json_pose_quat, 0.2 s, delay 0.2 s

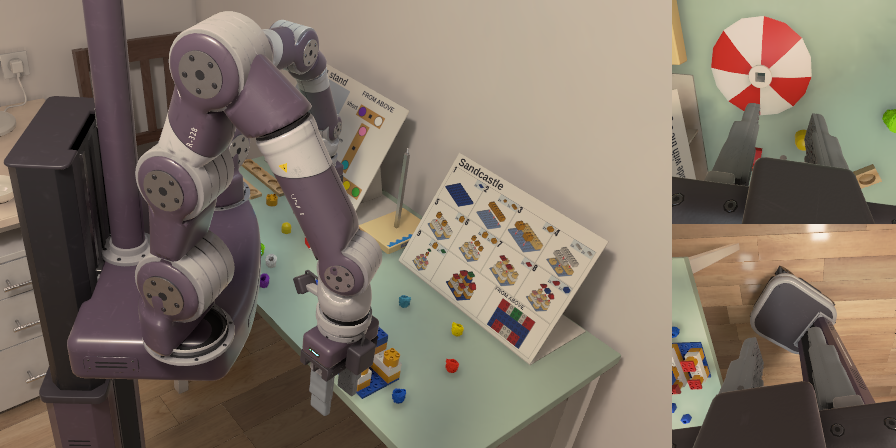R 268 -281 321, -1 0 -100, -72 -69 1, 42. L 275 514 104, 0 -1 -100, -87 -50 0, 42. Base. Camera 189 -956 1057, 7 83 -56, 100 -4 7
{"right": {"position": [0.268, -0.281, 0.321], "rotation": [0.002, 0.920, -0.393, -0.004], "gripper": 0.042}, "left": {"position": [0.275, 0.514, 0.104], "rotation": [0.003, 0.866, -0.500, 0.002], "gripper": 0.042}, "base": [0.000, 0.000, 0.000]}

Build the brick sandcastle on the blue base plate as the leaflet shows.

{"right": {"position": [0.267, -0.281, 0.321], "rotation": [0.002, 0.920, -0.393, -0.005]}, "left": {"position": [0.249, 0.622, 0.089], "rotation": [-0.002, 0.862, -0.507, -0.002]}, "base": [0.000, 0.000, -0.001]}
